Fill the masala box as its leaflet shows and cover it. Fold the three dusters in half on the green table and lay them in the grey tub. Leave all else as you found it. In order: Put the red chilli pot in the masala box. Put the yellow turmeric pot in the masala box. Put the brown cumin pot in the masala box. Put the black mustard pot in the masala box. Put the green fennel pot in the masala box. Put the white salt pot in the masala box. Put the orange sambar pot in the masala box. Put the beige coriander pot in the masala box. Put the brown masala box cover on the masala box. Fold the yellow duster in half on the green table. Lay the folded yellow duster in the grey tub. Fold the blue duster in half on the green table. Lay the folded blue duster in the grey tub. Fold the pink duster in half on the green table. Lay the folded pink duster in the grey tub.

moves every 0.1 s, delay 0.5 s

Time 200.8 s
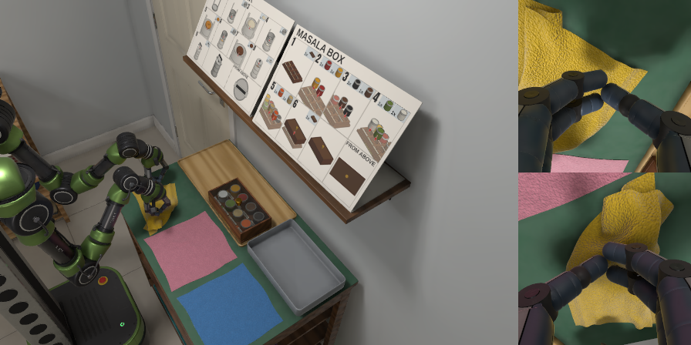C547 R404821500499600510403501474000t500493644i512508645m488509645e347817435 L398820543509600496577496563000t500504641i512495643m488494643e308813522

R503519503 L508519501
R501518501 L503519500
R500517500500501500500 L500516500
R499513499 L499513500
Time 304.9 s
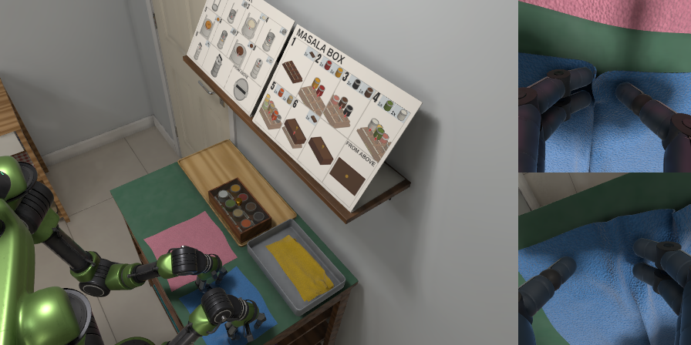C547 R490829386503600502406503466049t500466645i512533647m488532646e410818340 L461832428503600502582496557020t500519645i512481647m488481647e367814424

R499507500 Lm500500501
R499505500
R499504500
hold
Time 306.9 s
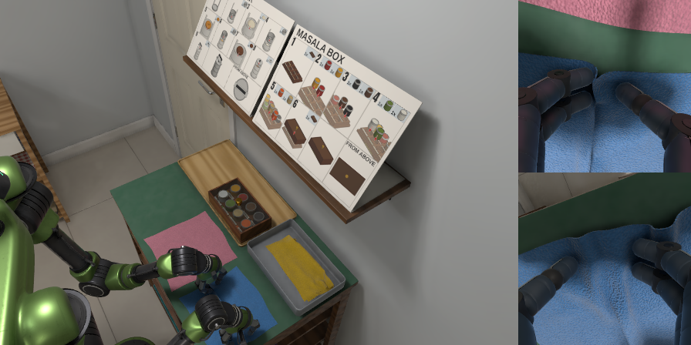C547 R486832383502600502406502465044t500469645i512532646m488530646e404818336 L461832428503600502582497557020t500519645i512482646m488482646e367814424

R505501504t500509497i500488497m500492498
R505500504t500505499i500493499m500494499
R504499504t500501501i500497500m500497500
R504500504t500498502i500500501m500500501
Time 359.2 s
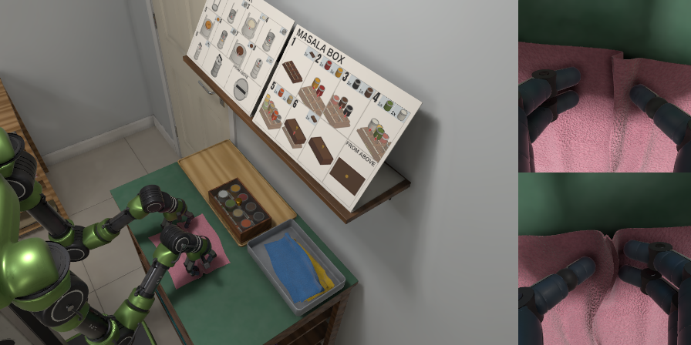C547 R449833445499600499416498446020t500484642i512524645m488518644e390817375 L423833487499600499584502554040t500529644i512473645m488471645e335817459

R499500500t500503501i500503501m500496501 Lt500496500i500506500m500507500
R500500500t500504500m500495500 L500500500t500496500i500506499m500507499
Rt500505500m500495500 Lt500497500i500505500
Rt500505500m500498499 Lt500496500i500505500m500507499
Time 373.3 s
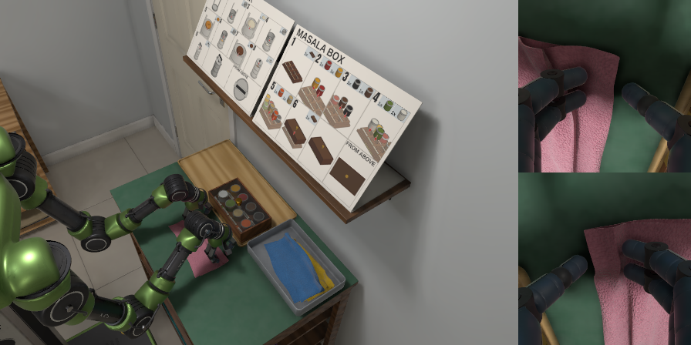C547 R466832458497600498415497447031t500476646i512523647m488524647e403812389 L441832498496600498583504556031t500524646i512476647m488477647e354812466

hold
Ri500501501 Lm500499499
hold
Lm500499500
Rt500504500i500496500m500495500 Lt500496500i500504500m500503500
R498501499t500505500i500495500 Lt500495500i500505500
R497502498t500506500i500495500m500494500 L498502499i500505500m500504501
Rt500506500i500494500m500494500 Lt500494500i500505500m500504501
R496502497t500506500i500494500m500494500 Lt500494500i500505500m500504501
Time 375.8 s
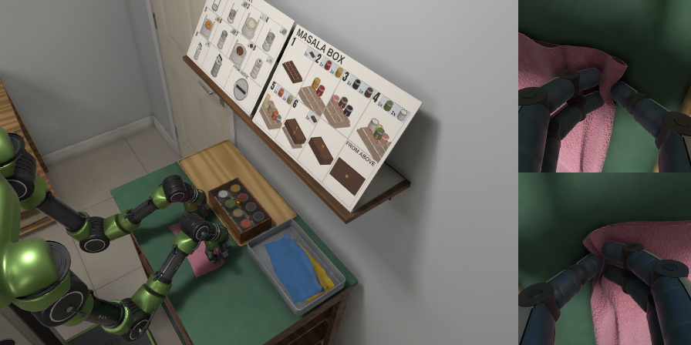C547 R463832456498600498415497447000t500489647i512506647m488505648e401813387 L440832497496600498583504556005t500514646i512488647m488494648e353812465

hold
hold
R498500499t500516493 L499499500t500490496i500508497m500508497
R498497498i500491496m500489495 L499496500501500499500t500491496m500507497
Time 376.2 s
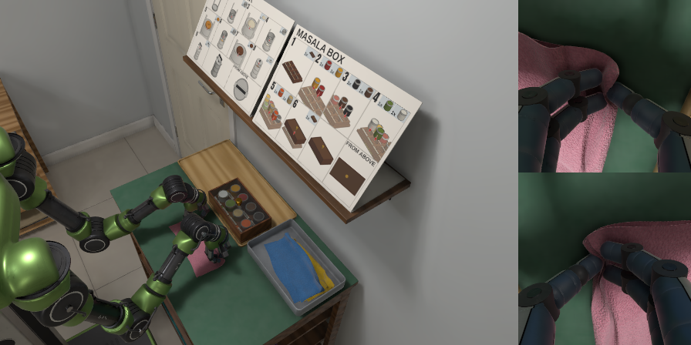C547 R463832456498600498415497447000t500490647i512505647m488505647e401813387 L440832497496600498583504556000t500510644i512490646m488496646e353812465

R498494498t500515493 L498493500
R499491499t500515494m500490496 L498491499i500507497
R498488499501500499500i500492497 L497489498501500498500t500492497m500507497
R498486499501500498500t500514494 L496487498501500498500i500506498
R497484498502500497500 L495484497502500498500
R496483497 L494482496502500498500
R495481496502500497500 L493480495502500497500
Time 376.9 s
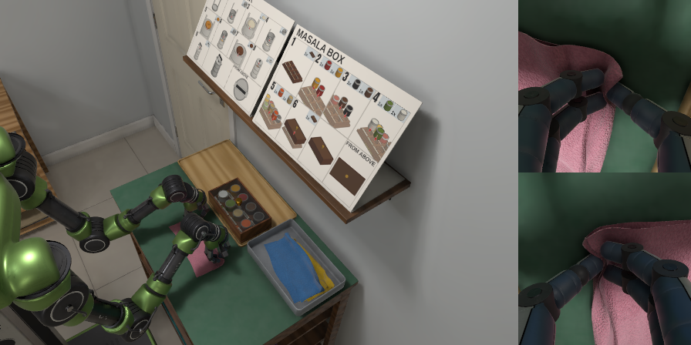C547 R463831455497600498416497447000t500491647i512505647m488505647e401813387 L440831497497600498583503556000t500510644i512491646m488496646e353812465

R494480496 L491480494
R494480496501500497500 L491481494501500497500
R494482496501500498500 L491483494501500498500
R496488497 L494488495
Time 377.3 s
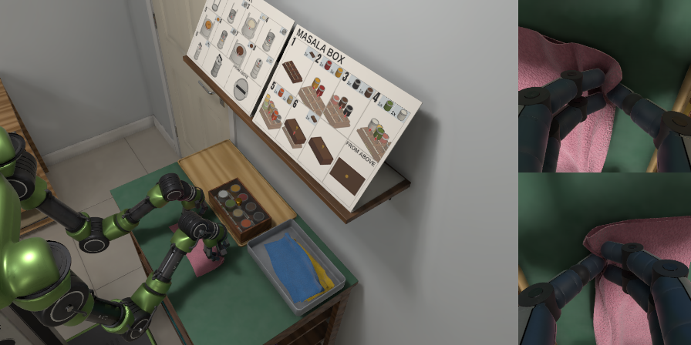C547 R463827455499600499415499447000t500491647i512505647m488505648e401813387 L439827497499600500583501556000t500510645i512491646m488496646e352812465

hold
R499497499
hold
hold
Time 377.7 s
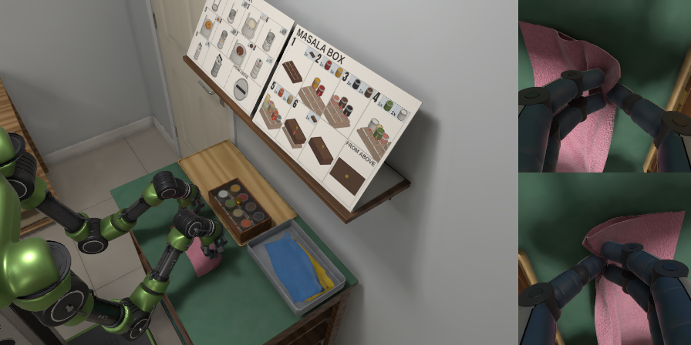C547 R461821454502600501415502447000t500491647i512505647m488505648e401813387 L437821495502600501583498556000t500510645i512492646m488496646e351813464

R499496500 L499496500
R499492500 L499492499501500499500
R499487499501500499500 L499486499
R499482499 L498482499
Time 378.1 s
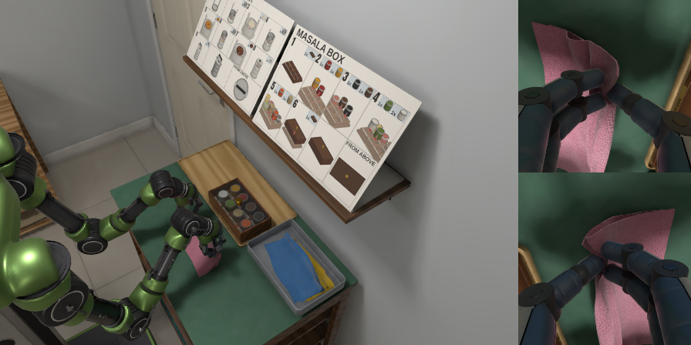C547 R461819454503600502415503447000t500491647i512505647m488505648e401813387 L436819494503600502583497556000t500510645i512492646m488496646e351813464

R499476499501500498500 L498476499501500499500
R499472499501500498500 L498472499501500498500
R499469499501500498500 L498469499
R499468499502500498500 L498468498501500498500
R502468496502500498500 L500468496502500498500
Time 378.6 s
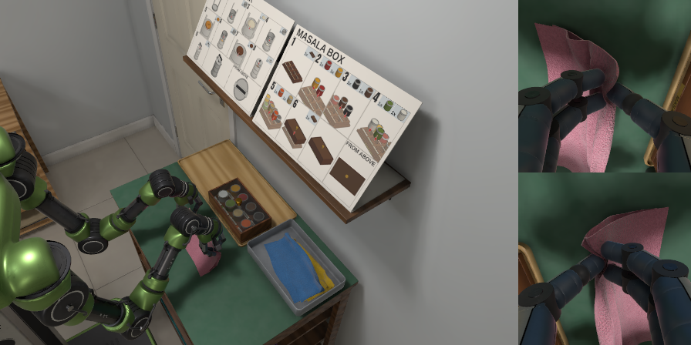C547 R461817454503600502415503447000t500491647i512505647m488505648e401813388 L436817494503600502583496556000t500510645i512492646m488496646e352813464

R504470493502501498500 L503469492502500498500
R509473488501502498500 L508473488
R513478483501504499500 L512478483501500499500
R516483479501505499500 L516484479501500499500
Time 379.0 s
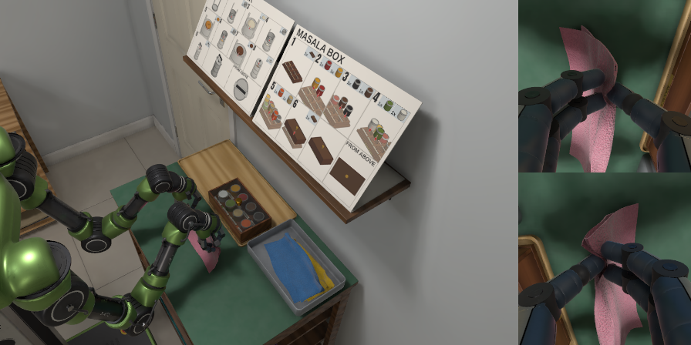C547 R461809454505600503416506447000t500491647i512505647m488505648e403811391 L435809494505600503583494556000t500510645i512492646m488496646e355811465

R518488477501505499500 L518488477
R519492476501505499500 L519492475
R519494475501505499500 L519493475500500499500
R519495475501506499500 L520494475500500499500
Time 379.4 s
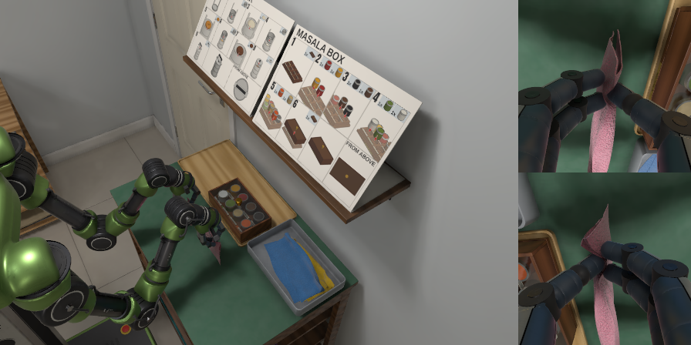C547 R462800452507600505415509447000t500491647i512505647m488505648e406809394 L436800492507600505582491556000t500510645i512492646m488496646e361809465

R520495475501506499500 L520494475501500498500
R520494475501506499500 L520495475
R520494476501505499500 L519495476
R518494477501505500500 L518495477
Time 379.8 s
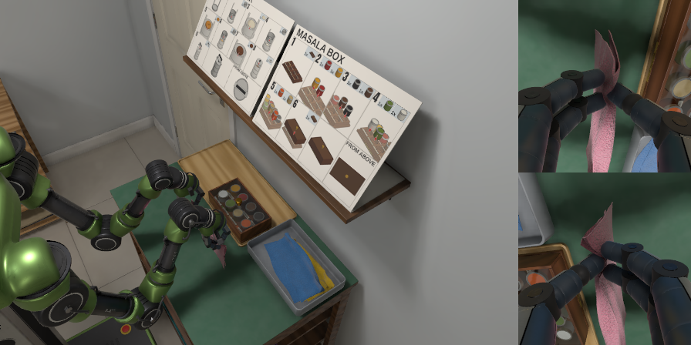C547 R468796446508599506413510452000t500491647i512505647m488505648e410808394 L442796486508600506582490556000t500510645i512492646m488496646e366806463

R516495479500504500500 L516495480500500499500
R514496482500504500500 L513496482
R511497485500503499500 L511496485500500499500
R508497488 L508497489
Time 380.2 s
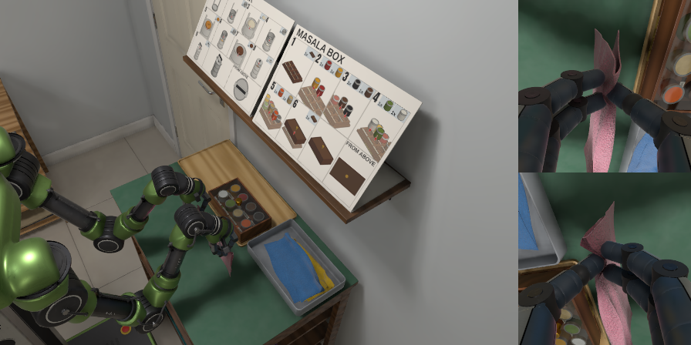C547 R474794438509599506410511458000t500491647i512505647m488505648e413808391 L448794478509599507582489556000t500510645i512492646m488496646e371804460

R505498491500502499500 L506498492
R503498495
hold
hold
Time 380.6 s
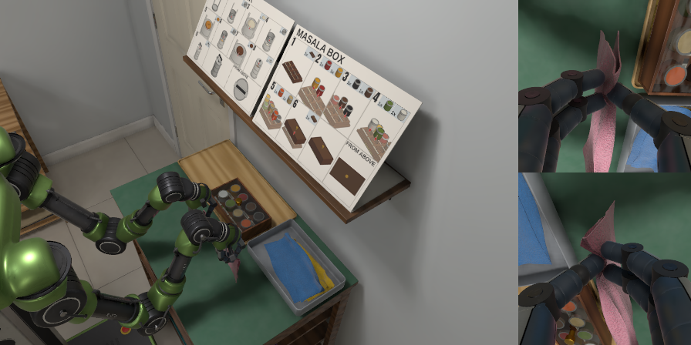C547 R480793432509599507408511462000t500491647i512505647m488505648e416808389 L454793471509599507582488556000t500510645i512492646m488496646e374802456

hold
hold
hold
hold
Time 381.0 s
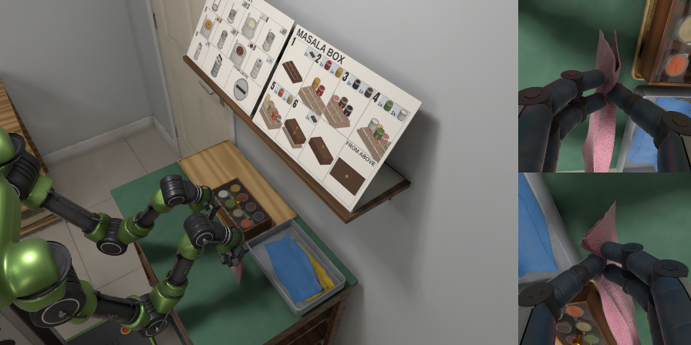C547 R482792428510599507407512464000t500491647i512505647m488505648e417808388 L457792468510599507582488556000t500510645i512492646m488496646e376800455

hold
hold
hold
B500496500
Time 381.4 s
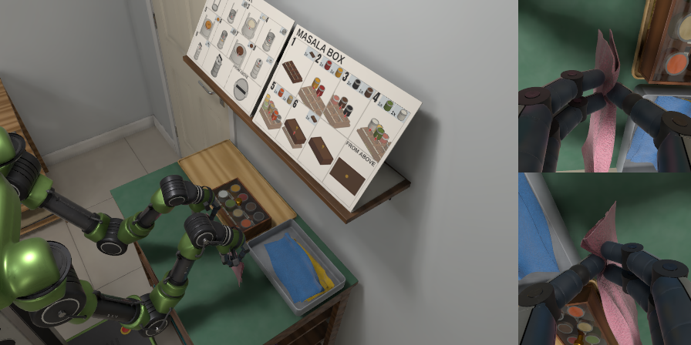C547 R483792428510599507407512464000t500491647i512505647m488505648e417808388 L457792468510599507582488556000t500510645i512492646m488496646e376800455

B500485500
B500470500
L501499496501500500500 B500457500
B500448500
B500444500
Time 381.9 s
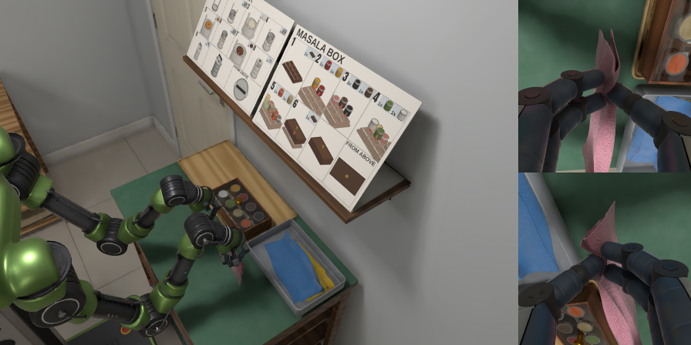C547 R483792428510599507407512464000t500491647i512505647m488505648e417808388 L457792468510599507582488556000t500510645i512492646m488496646e376800455

B500446500
B500455500
R497498502500500500500 B500468500
B500484500
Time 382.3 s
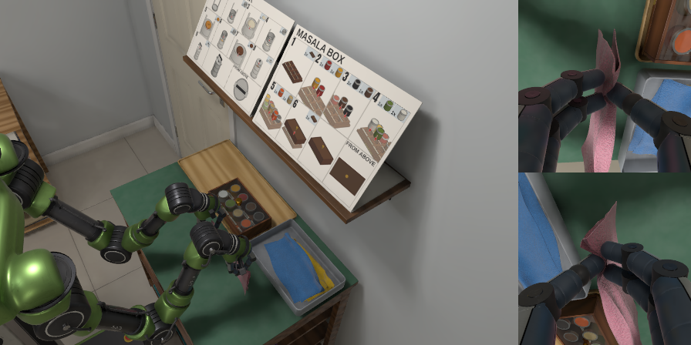C547 R490792418511599506407512464000t500491647i512505647m488505648e423808379 L464792457510599507582488556000t500510645i512492646m488496646e382800446

hold
hold
hold
hold
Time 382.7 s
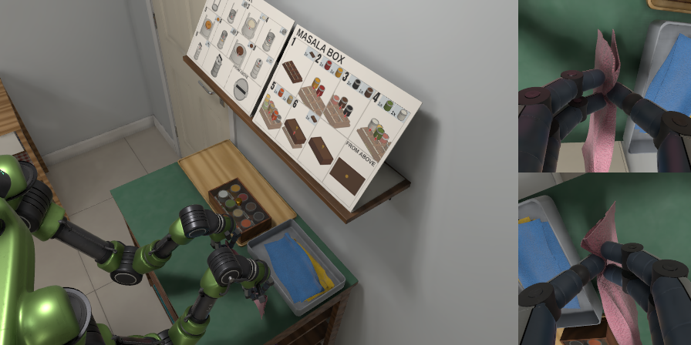C547 R502793399510599507407512465000t500491647i512505647m488505648e435808361 L477792439510599508582488556000t500510645i512492646m488496646e394800428

hold
hold
hold
hold
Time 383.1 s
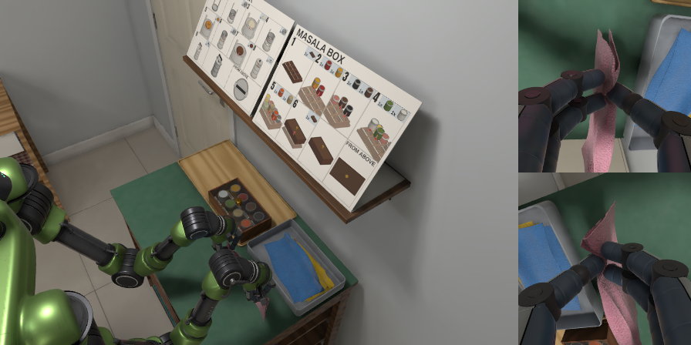C547 R502792398510599507407512464000t500491647i512505647m488505648e438807358 L477792439510599507582488556000t500510645i512492646m488496646e396801425

hold
hold
hold
hold
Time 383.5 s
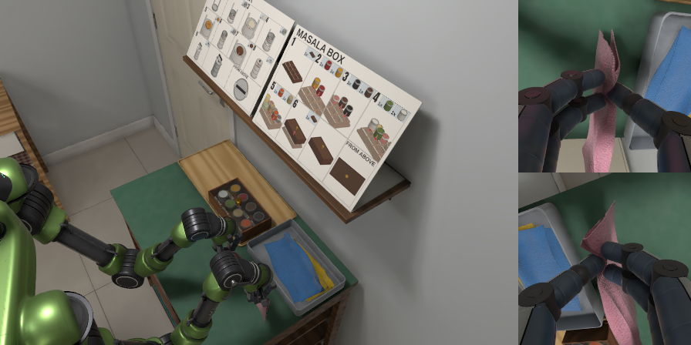C547 R503792397510599507407512465000t500491647i512505647m488505648e438808358 L477792437510599507582488556000t500510645i512492646m488496646e396800424

R500499501 L500499501
R502498503 L502498503
R505497505 L505497505
R508496507 L508496506
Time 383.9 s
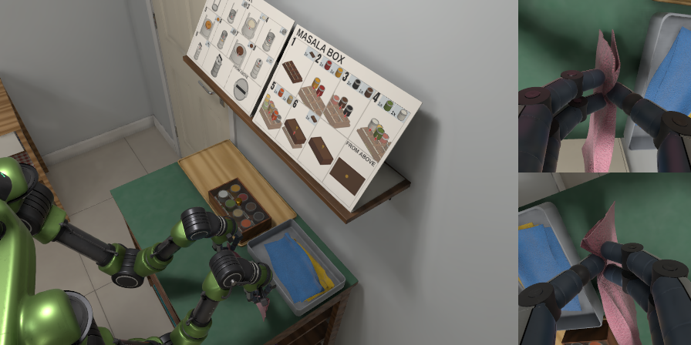C547 R503792398510599507407512464000t500491647i512505647m488505648e438808358 L477792438510599507582488556000t500510645i512492646m488496646e396800424

R511495508 L511496508
R514494510501501499500 L513495510500501499500
R517494512 L516494512
R519493514 L518493514501501499500
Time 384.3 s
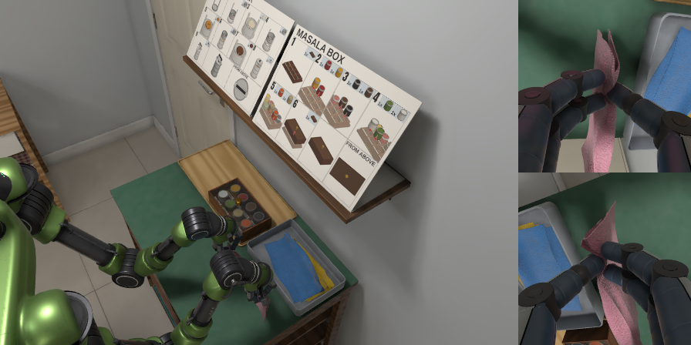C547 R503792398510599507407512464000t500491647i512505647m488505648e438807358 L478792438510599507582488556000t500510645i512492646m488496646e397800424

R520493515501501499500 L519493515501501499500
R521493516 L520493515
R522494516 L520495515
R522495515 L521495515
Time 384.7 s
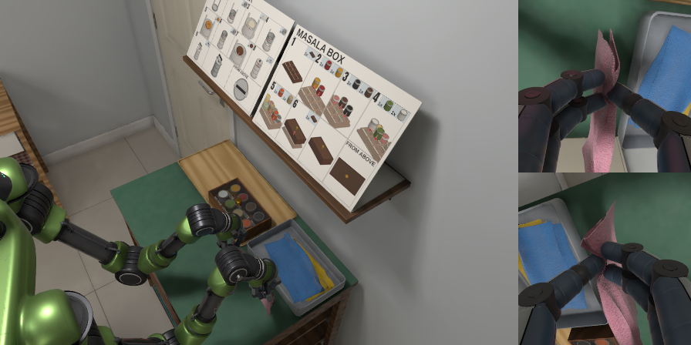C547 R507791401510599507407512465000t500491647i512505647m488505648e441806360 L482791440510599507582487555000t500510645i512492646m488496646e399798425

R522497515500500498500 L521497515500500498500
R522498515 L521498515
R522501515501500498500 L521501515501500498500
R521503515 L520504514
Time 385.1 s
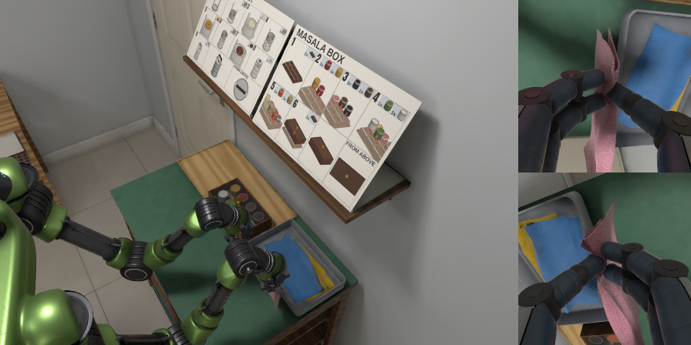C547 R514789405511599508407513466000t500491647i512505647m488505648e445802363 L488789445511599508583487554000t500510645i512492646m488496646e403795428

R519509513 L518509512
R515515510 L514515510
R511520507 L510520507
R506524505 L506524505
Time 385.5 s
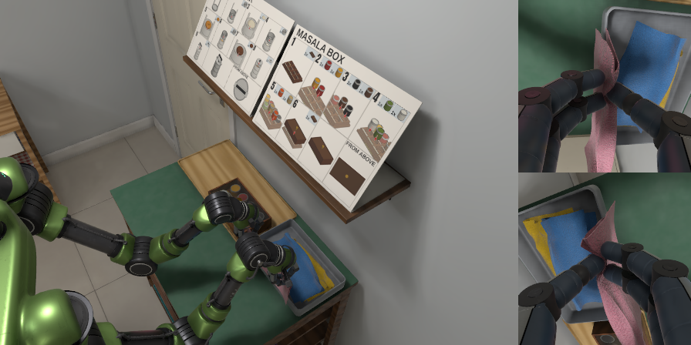C547 R521789410512599508407514466000t500491647i512505647m488505648e449799366 L495788450512599508583486554000t500510645i512492646m488496646e407791430

R504526503 L504526504
R504526503 L504526504
R506525505501500499500 L507525506501500499500
R509523507501500498500 L510523508501500498500
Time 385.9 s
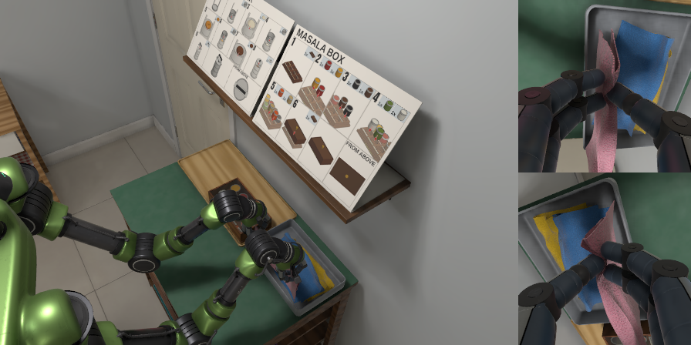C547 R527792414512599508407515466000t500491647i512505647m488505648e451797367 L501792454512599508583485554000t500510645i512492646m488496646e409789432

R512521508 L513521509
R513519509501500498500 L515519510501500498500
R514518509501500498500 L516518511501500498500
R514518509 L516518512501500497500
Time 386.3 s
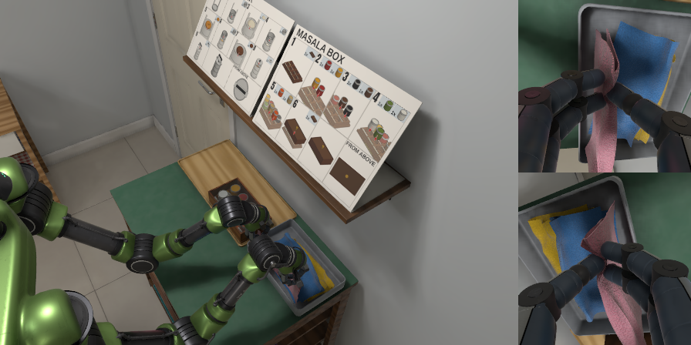C547 R529800416513599509407515466000t500491647i512505647m488505648e449799366 L503800455513599509583485554000t500510645i512492646m488496646e407791432

R514518510501501498500 L516518512
R514518510502501497500 L516518512501500497500
R514517510 L517517512
R514517510 L517517511502500498500
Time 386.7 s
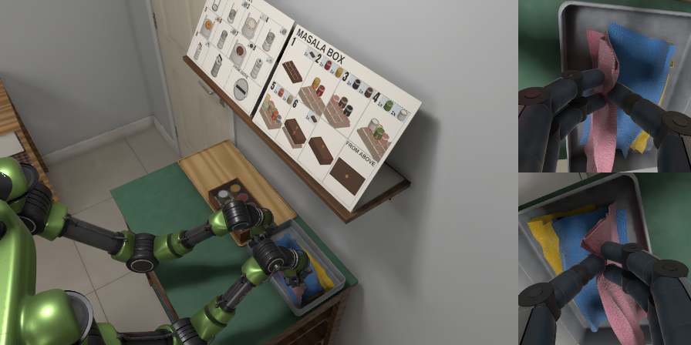C547 R533807418514599509407516466000t500491647i512505647m488505648e448800365 L507807458514599510582483554000t500510645i512492646m488496646e407791433

R514517509501500498500 L517517511502500498500
R515517510501500498500 L516518511
R514518510502500497500 L516518511501500498500
R514517510 L516518511501500497500
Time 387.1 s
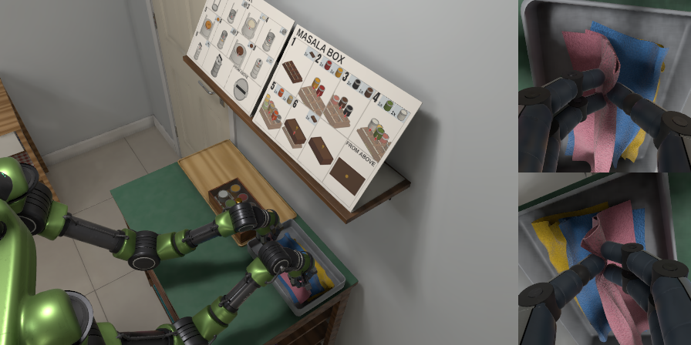C547 R538813422516598511408519467000t500491647i512505647m488505648e449799365 L513813462516598511582481554000t500510645i512492646m488496646e408790434

R513517509 L516516511
R513515508501500498500 L514515510
R511513507 L513512509501500498500
R510510507 L511510508
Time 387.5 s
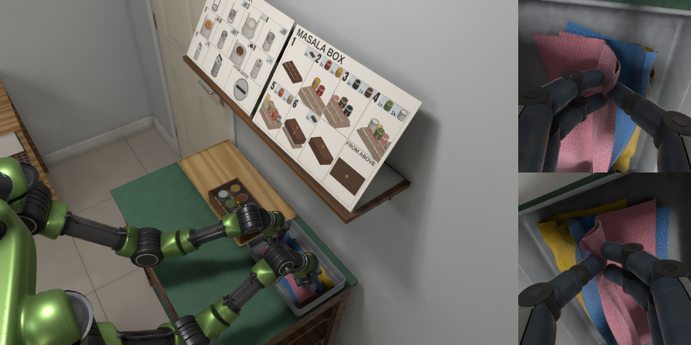C547 R543818425518598512408521467000t500491647i512505647m488505648e450798366 L518818465518598512582479554000t500510645i512492646m488496646e410787436

R509508506 L509508507
R507506506 L508506507
R506504504 L506505505
R504503503 L504503504
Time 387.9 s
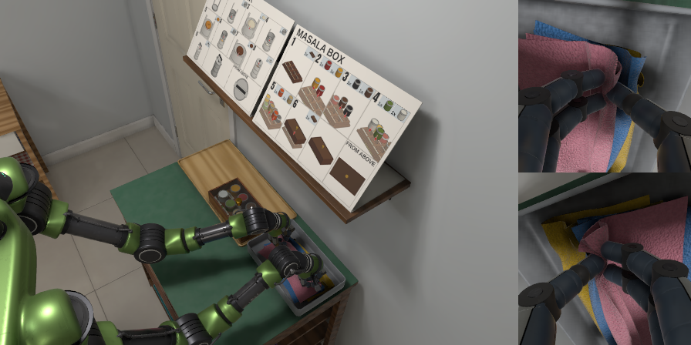C547 R547824428520597513408523467000t500491647i512505647m488505648e451797367 L524824469519597513581477554000t500510645i512492646m488496646e413784437

L502501502
hold
hold
R499499500
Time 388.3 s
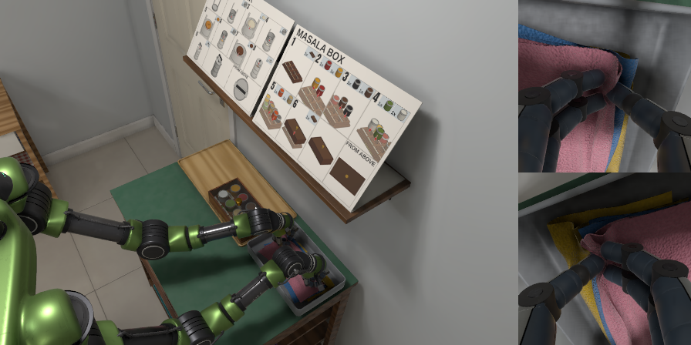C547 R550827430520597513408523468000t500491647i512505647m488505648e453795368 L527827471520597514581476553000t500510645i512492646m488496646e416780438

hold
hold
R501499501t500511495i500494497m500493496 L499499500t500494497i500503498m500504498
R502499502t500499497i500505499m500504498 L500499501t500503500i500495500m500494500
R504498503t500487499i500516500m500515499 L501498502t500513501i500487501m500483501
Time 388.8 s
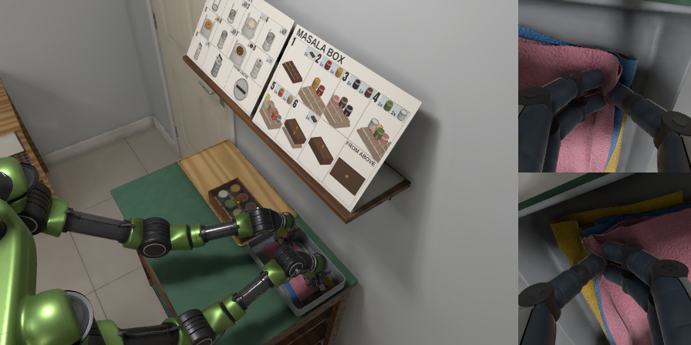C547 R551828430520597513408524468000t500491647i512505647m488505648e454794369 L528827472521597514581475553000t500510645i512492646m488496646e417778439

R505497504t500483499i500519500m500519500 L501497502t500516501i500484501m500480501
R505494504t500484500 L501494502
R504492504t500492500 L500492501t500507500m500492500
R502490502 L499490500
R500487501 L498487499
R498484499 L496484498
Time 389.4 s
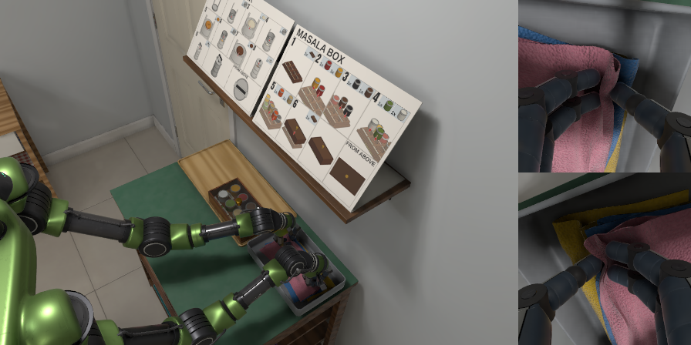C547 R552828431520597513408523468010t500485645i512513646m488512646e454793369 L529828472520597514581475553014t500516645i512485646m488487647e417778439

R495481497 L494482497
R492481496 L491481495
R490481494 L489481494
R488483493 L487483492
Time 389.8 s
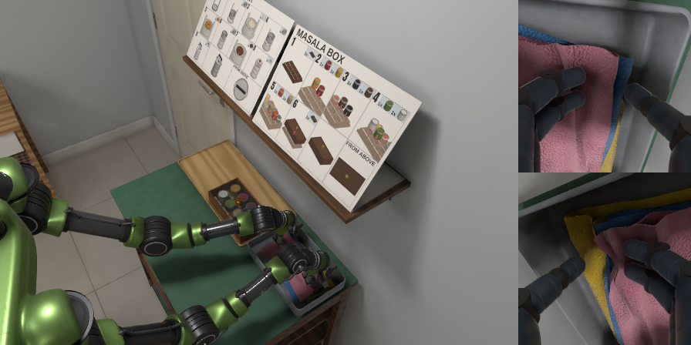C547 R554826432520597513408523468034t500474645i512525647m488525647e456791370 L529825472521597514581475553034t500526645i512475647m488475647e418777439

R487486492 L486486492
R487489493 L487489492
R489492494 L488492494
R492494496
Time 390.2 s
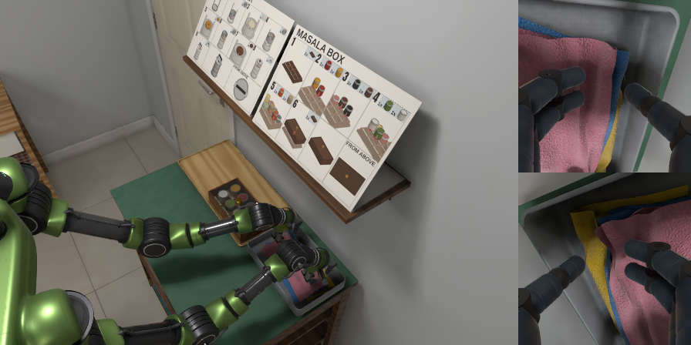C547 R553820431520597513408524468034t500474645i512525647m488525647e456791370 L528820471521597514581475553034t500526645i512475647m488475647e417778439

hold
hold
hold
hold
